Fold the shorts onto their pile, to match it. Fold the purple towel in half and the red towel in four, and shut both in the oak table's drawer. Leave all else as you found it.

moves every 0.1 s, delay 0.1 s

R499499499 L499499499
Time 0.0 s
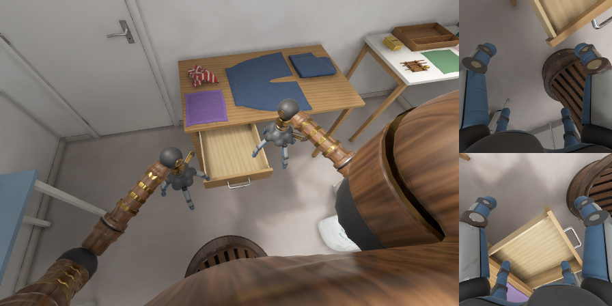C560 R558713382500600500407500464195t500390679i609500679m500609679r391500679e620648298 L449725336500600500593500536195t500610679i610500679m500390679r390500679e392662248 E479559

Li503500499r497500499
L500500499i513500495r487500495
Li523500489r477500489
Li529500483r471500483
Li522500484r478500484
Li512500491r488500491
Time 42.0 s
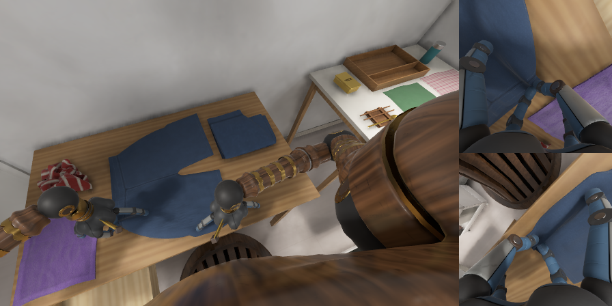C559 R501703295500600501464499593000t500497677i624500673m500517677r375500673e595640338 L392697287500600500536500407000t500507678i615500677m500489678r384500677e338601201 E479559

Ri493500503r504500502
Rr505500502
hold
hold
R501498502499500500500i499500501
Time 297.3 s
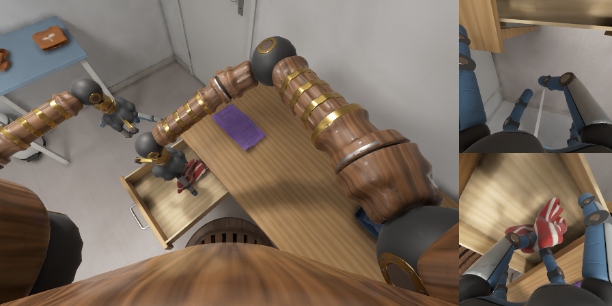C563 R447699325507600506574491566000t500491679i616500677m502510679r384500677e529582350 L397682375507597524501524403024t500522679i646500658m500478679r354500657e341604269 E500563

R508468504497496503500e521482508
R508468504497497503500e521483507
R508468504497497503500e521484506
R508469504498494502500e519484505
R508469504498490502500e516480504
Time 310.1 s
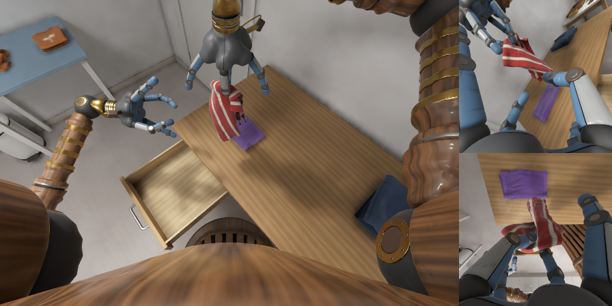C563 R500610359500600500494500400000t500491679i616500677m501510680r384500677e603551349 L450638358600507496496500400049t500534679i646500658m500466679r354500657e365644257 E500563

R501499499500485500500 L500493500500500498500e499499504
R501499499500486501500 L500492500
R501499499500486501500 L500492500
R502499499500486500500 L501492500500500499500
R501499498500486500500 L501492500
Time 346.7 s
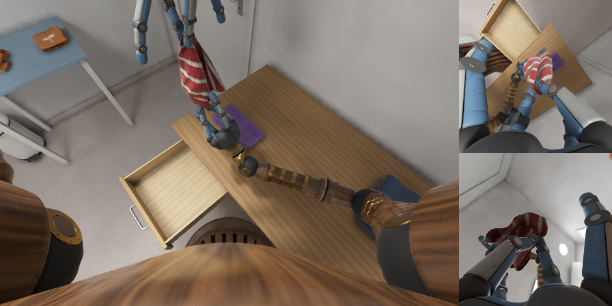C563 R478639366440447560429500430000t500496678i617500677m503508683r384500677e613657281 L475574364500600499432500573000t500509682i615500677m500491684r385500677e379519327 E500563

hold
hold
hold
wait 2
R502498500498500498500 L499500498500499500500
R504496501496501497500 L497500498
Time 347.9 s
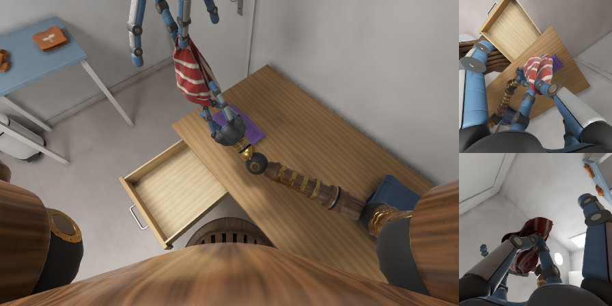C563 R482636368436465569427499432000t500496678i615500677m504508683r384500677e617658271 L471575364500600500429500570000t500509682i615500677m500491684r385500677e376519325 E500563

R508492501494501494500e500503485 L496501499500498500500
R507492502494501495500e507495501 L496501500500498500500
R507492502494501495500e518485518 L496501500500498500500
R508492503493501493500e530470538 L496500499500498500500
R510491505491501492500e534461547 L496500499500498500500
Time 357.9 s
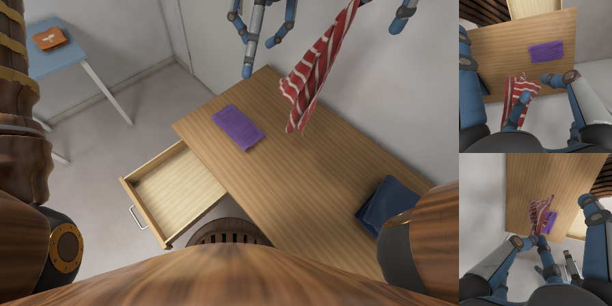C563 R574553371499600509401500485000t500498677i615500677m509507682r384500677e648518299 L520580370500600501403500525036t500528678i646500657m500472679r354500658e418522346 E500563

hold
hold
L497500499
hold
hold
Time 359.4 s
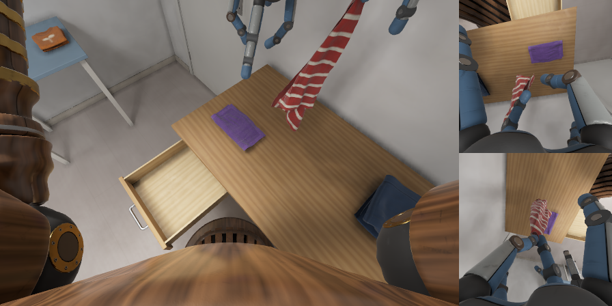C563 R574553371499600509401500485000t500498677i615500677m509507682r384500677e648518299 L519580370500600501403500525036t500528678i646500657m500472679r354500658e418522346 E500563

hold
hold
hold
hold
hold
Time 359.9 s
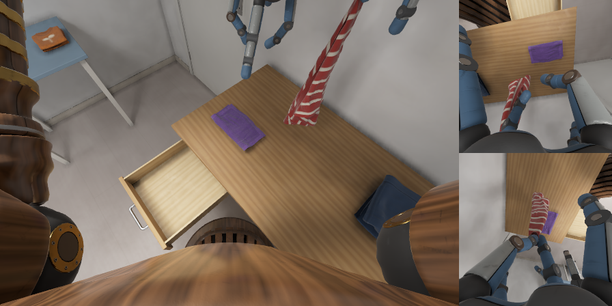C563 R574553371499600509401500485000t500498677i615500677m509507682r384500677e648518299 L519580370500600501403500525036t500528678i646500657m500472679r354500658e418522346 E500563

hold
hold
hold
hold
hold
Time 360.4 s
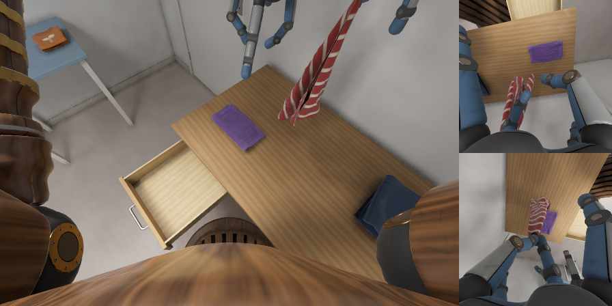C563 R574553371499600509401500485000t500498677i615500677m509507682r384500677e648518299 L519580370500600501403500525036t500528678i646500657m500472679r354500658e418522346 E500563

hold
hold
hold
hold
hold
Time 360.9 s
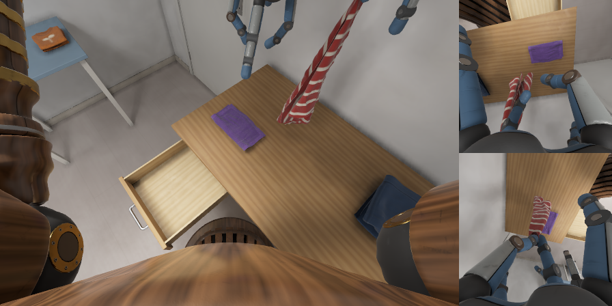C563 R574553371499600509401500485000t500498677i615500677m509507682r384500677e648518299 L519580370500600501403500525036t500528678i646500657m500472679r354500658e418522346 E500563

hold
hold
hold
hold
hold
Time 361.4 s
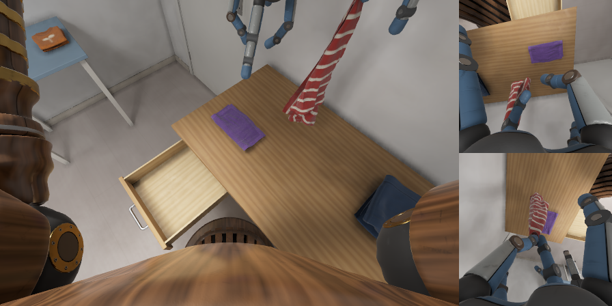C563 R574553371499600509401500485000t500498677i615500677m509507682r384500677e648518299 L519580370500600501403500525036t500528678i646500657m500472679r354500658e418522346 E500563

hold
hold
hold
hold
hold
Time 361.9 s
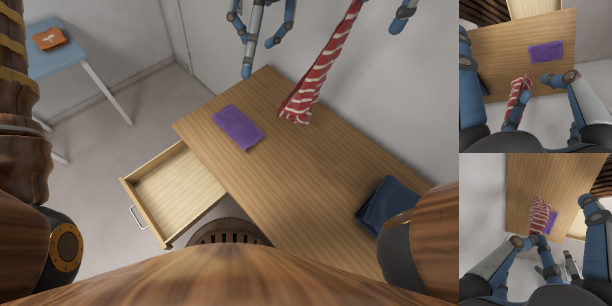C563 R574553371499600509401500485000t500498677i615500677m509507682r384500677e648518299 L519580370500600501403500525036t500528678i646500657m500472679r354500658e418522346 E500563

hold
hold
hold
hold
hold
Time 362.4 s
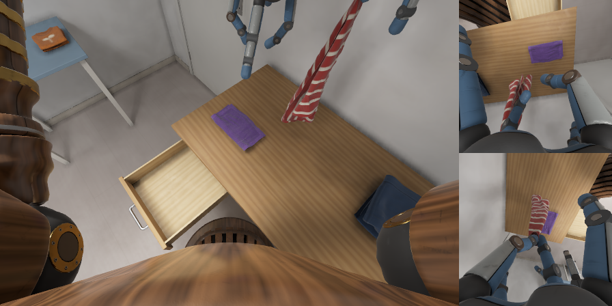C563 R574553371499600509401500485000t500498677i615500677m509507682r384500677e648518299 L519580370500600501403500525036t500528678i646500657m500472679r354500658e418522346 E500563

hold
hold
hold
hold
hold
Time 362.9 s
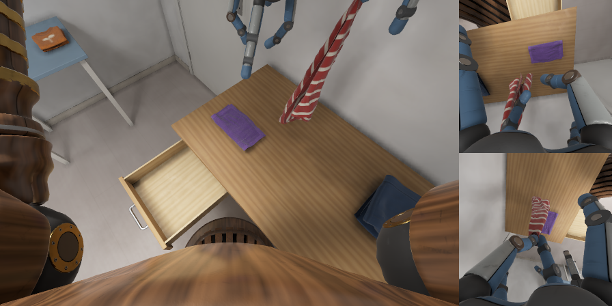C563 R574553371499600509401500485000t500498677i615500677m509507682r384500677e648518299 L519580370500600501403500525036t500528678i646500657m500472679r354500658e418522346 E500563

hold
hold
hold
hold
hold
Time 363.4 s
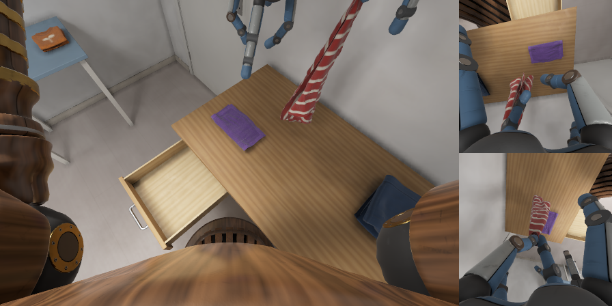C563 R574553371499600509401500485000t500498677i615500677m509507682r384500677e648518299 L519580370500600501403500525036t500528678i646500657m500472679r354500658e418522346 E500563

hold
hold
hold
hold
hold
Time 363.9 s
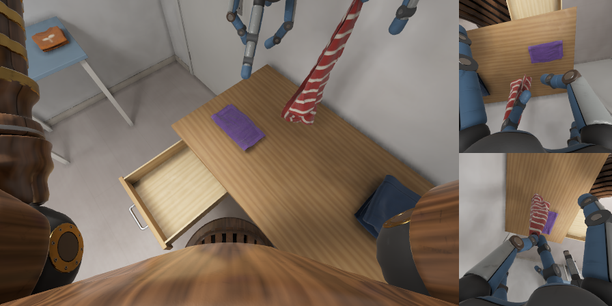C563 R574553371499600509401500485000t500498677i615500677m509507682r384500677e648518299 L519580370500600501403500525036t500528678i646500657m500472679r354500658e418522346 E500563

hold
hold
hold
hold
hold
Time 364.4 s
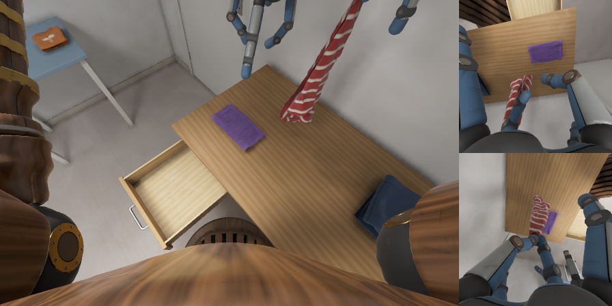C563 R574553371499600509401500485000t500498677i615500677m509507682r384500677e648518299 L519580370500600501403500525036t500528678i646500657m500472679r354500658e418522346 E500563

hold
hold
hold
hold
hold
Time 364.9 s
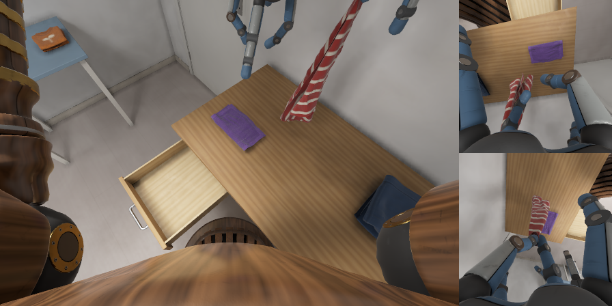C563 R574553371499600509401500485000t500498677i615500677m509507682r384500677e648518299 L519580370500600501403500525036t500528678i646500657m500472679r354500658e418522346 E500563

hold
hold
hold
hold
hold
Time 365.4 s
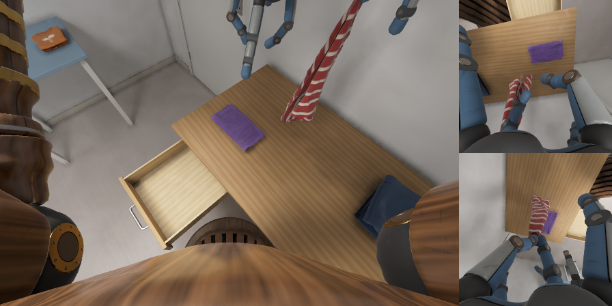C563 R574553371499600509401500485000t500498677i615500677m509507682r384500677e648518299 L519580370500600501403500525036t500528678i646500657m500472679r354500658e418522346 E500563

hold
hold
hold
hold
hold
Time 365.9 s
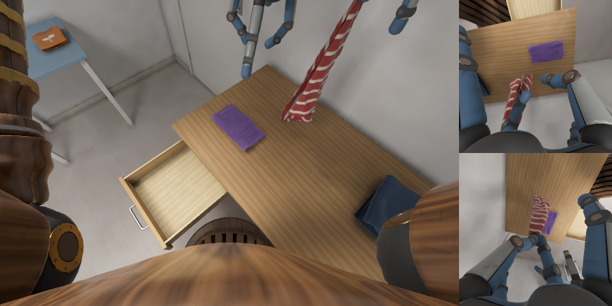C563 R574553371499600509401500485000t500498677i615500677m509507682r384500677e648518299 L519580370500600501403500525036t500528678i646500657m500472679r354500658e418522346 E500563

hold
hold
hold
hold
hold
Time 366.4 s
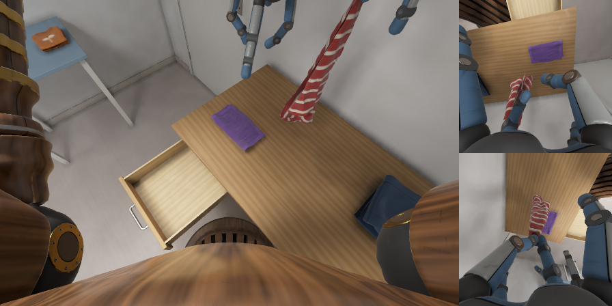C563 R574553371499600509401500485000t500498677i615500677m509507682r384500677e648518299 L519580370500600501403500525036t500528678i646500657m500472679r354500658e418522346 E500563

hold
hold
hold
hold
hold
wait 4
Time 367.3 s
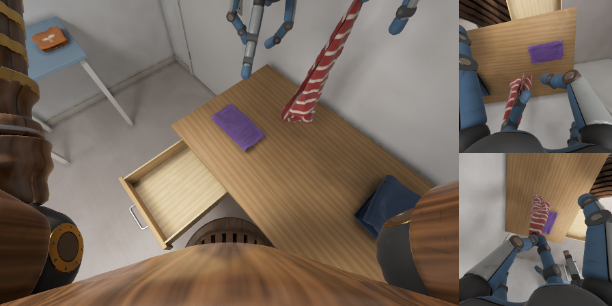C563 R574553371499600509401500485000t500498677i615500677m509507682r384500677e648518299 L519580370500600501403500525036t500528678i646500657m500472679r354500658e418522346 E500563

hold
hold
hold
hold
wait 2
R499499499500503500500 L499501498t500502500m500498500
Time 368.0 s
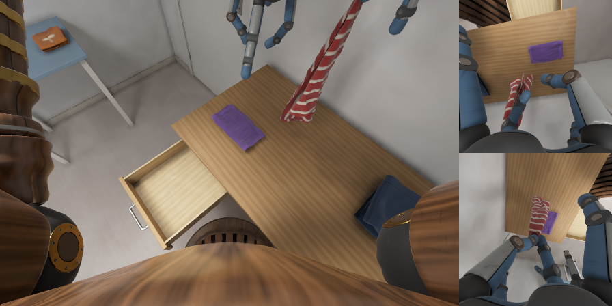C563 R574553371499600509401500485000t500498677i615500677m509507682r384500677e648518299 L519580370500600501403500525036t500528678i646500657m500472679r354500658e418522346 E500563

R499499499500506500500 L498504498502501498500
R500499500500509500500 L498507498504502497500
R500499500500511500500 L498509498505503496500
R500499500500513500500e497492498 L498511498505504495500
R500499500500515501500 L498512498506504495500
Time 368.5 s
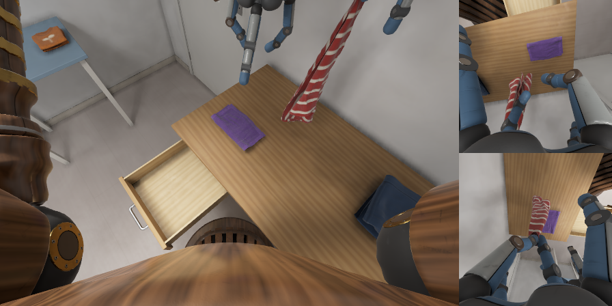C563 R575553371500600509400500498000t500498677i615500677m508507682r384500677e648517299 L519583370504600505404502528040t500530678i646500657m500470679r354500658e414524346 E500563

R500498501500516501500 L498512498506503495500e486508499
R501499501500516500500 L499512498506504495500e485507498
R501499500500515500500 L499513498506504495500
R501499500500515501500 L498513498506504495500
R501499501500515501500 L498512497506504494500
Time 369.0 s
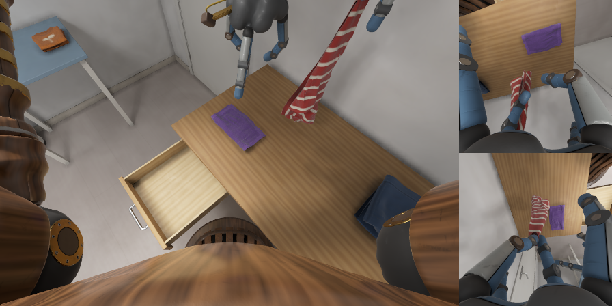C563 R576553373501600508404499527000t500498677i615500677m509507682r384500677e646512296 L520590370514598516407507535040t500530678i646500657m500470679r354500658e407528345 E500563

R500499501500515500500e497500505 L499511497506503494500
R500498501500516500500e498506509 L499512497506503495500
R500499501500516501500 L499512498506504495500
R501499501500515501500 L499512498506504495500
R501499500500515500500 L499512497506504495500
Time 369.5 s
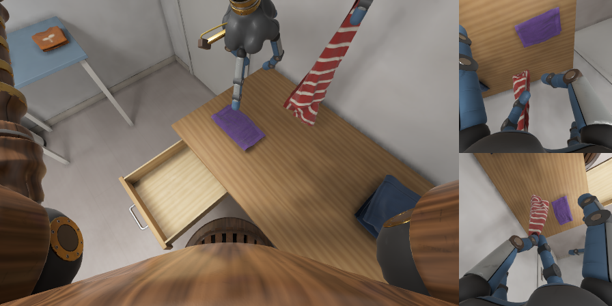C563 R577553374502600507416498554000t500498677i615500677m509507682r384500677e646512297 L520597370525593526411512543040t500530678i646500657m500470679r354500658e399534344 E500563

R500498500500515500500 L499511497506504495500
R499498500500515500500 L499511497506504495500e486512497
R500499501500515500500e497502507 L498511498506504494500
R500499501500515501500e500510511 L499511498506504494500
R500499501500515501500 L500511498506503495500
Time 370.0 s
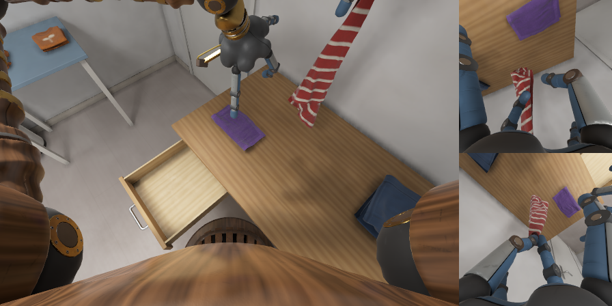C563 R578553375504600506435498576000t500498677i615500677m509507682r384500677e645509297 L521604369536587534415515551040t500530678i646500657m500470679r354500658e391541343 E500563

R501499500500515500500 L500511497506503495500
R500499499500515500500 L499511497506504495500
R499499499500515500500 L499510497506504495500
R500499500500516500500e497503507 L499511497506504495500
R500499501500516501500e499511511 L499511497506504495500
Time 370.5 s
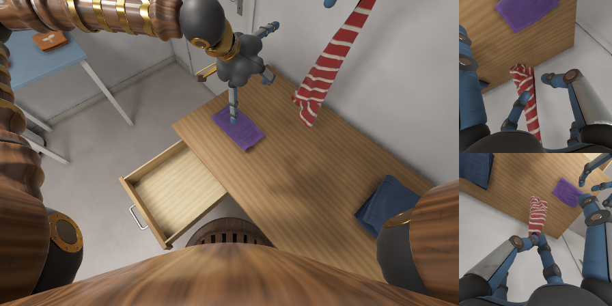C563 R579553376504600504460498592000t500498677i615500677m509507682r384500677e644509297 L521610369546579540421516559040t500530678i646500657m500470679r354500658e385551341 E500563

R500499501500515501500 L500511498506504495500
R501499501500515500500 L500510498506504495500
R500498499500515500500 L500510497506503494500
R499498499500515501500 L501510495506503494500
R499499500500515501500 L501510496506504495500
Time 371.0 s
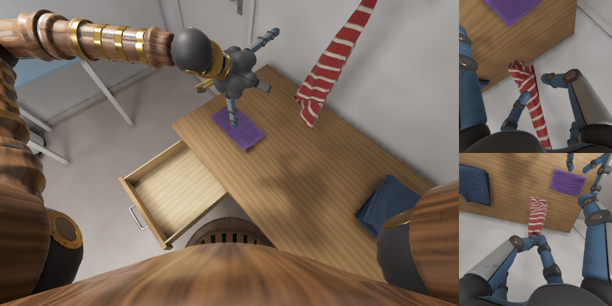C563 R580553377504600503489498599000t500498677i615500677m509507682r384500677e643509298 L522615368556569545427516566040t500530678i646500657m500470679r354500658e379564338 E500563

R500499500500514500500e498502505 L501509497506504495500e491521492
R500499500500509500500 L500506497e495512495
hold
hold
hold
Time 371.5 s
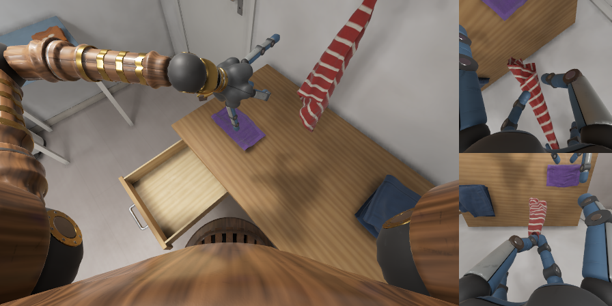C563 R580553377503600502509498600000t500498677i615500677m509507682r384500677e643509299 L523619367563562547431516571040t500530678i646500657m500470679r354500658e375572335 E500563

R499499498
hold
R499499499500506500500 L500503499502501498500
R500499500500512500500 L502507497505503496500
R500499500501515500500e499503505 L502509496506504495500
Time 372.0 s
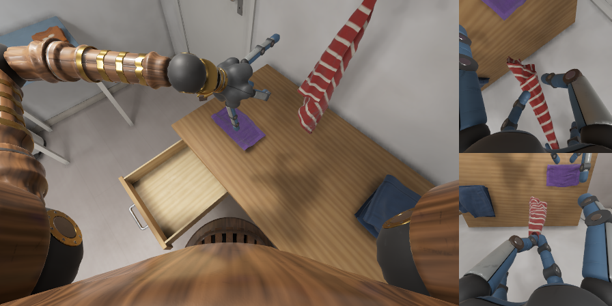C563 R580553377503600502512498599000t500498677i615500677m509507682r384500677e643508299 L523620367564561548432515571040t500530678i646500657m500470679r354500658e375574334 E500563

R499498499501516500500e502511509 L502510495506504495500
R499499500500515501500 L503510495506504495500
R500500501500515501500 L504510495507504495500
R500499500500515500500 L503510495506504494500
R500499499500515500500 L503509495506504494500
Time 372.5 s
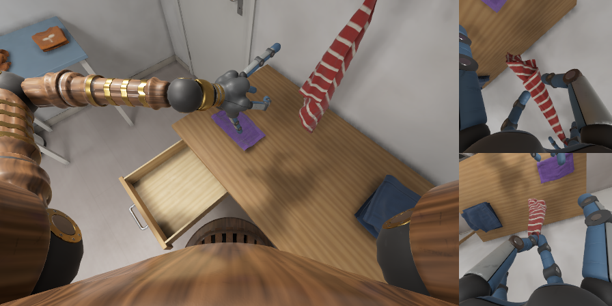C563 R580553378503600501540498592000t500498677i615500677m509507682r384500677e643510300 L526625366572549549439512578040t500530678i646500657m500470679r354500658e371590328 E500563

R499499499500515501500 L503509495506503495500
R499498500500516501500e498501504 L504509495506503495500
R500498501500516500500e500508508 L505509495506504495500
R500499501500515500500 L505509495506504495500
R500500500500515501500 L505509494506504494500
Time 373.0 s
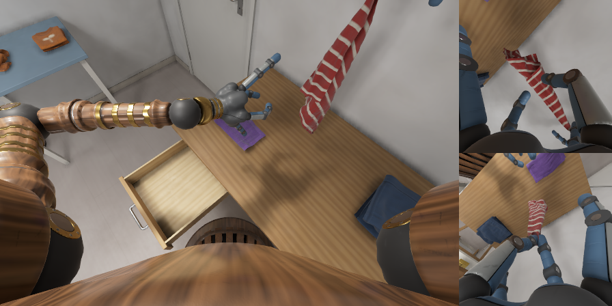C563 R581553379502600500565499576000t500498677i615500677m510507682r384500677e643509300 L529630364580536548446509584040t500530678i646500657m500470679r354500658e369606320 E500563

R499499499501515501500 L504508494506504494500
R499498499501515500500 L504508494506504495500
R499499499500515500500e498503505 L505508494506504495500
R500500500500514501500e501512510 L505508495505503495500
R500500501500513501500 L504508495505503496500
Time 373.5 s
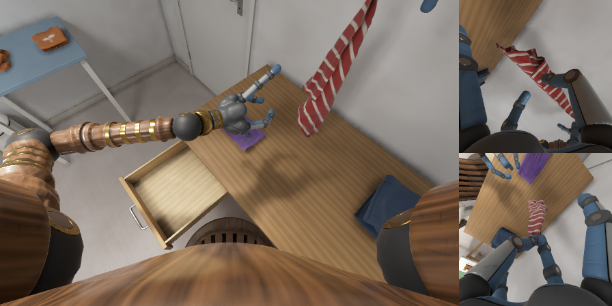C563 R581553380501600500584499554000t500498677i615500677m510507682r384500677e643509300 L532634361586522545453504588040t500530678i646500657m500470679r354500658e369620310 E500563

R500499500500510500500 L503506496504503497500
R499498498500507500500 L502503496503502497500
R498498498500504500500 L501501497
hold
hold
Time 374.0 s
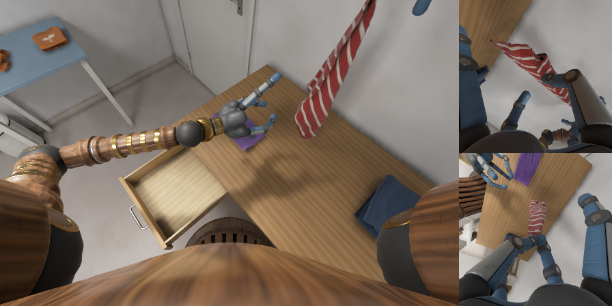C563 R581553380500600500592500539000t500498677i615500677m510507682r384500677e643510300 L534637359589514543457500590040t500530678i646500657m500470679r354500658e370628303 E500563

hold
hold
hold
hold
R499499498500501500500
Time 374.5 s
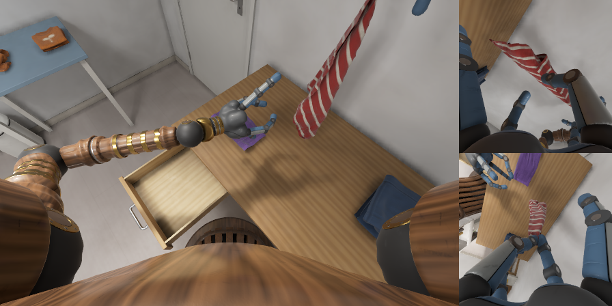C563 R581553380500600500592500539000t500498677i615500677m510507682r384500677e643510300 L534637359589514543457500590040t500530678i646500657m500470679r354500658e370628304 E500563

hold
hold
hold
hold
hold
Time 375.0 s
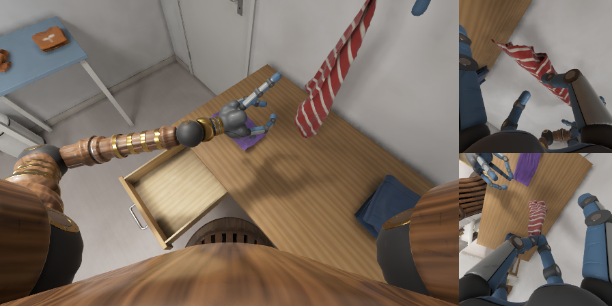C563 R581553380500600500592500538000t500498677i615500677m510507682r384500677e643510300 L534637359589514543457500590040t500530678i646500657m500470679r354500658e370628304 E500563

hold
hold
hold
hold
hold
L504499495501498500500t500496500m500505500
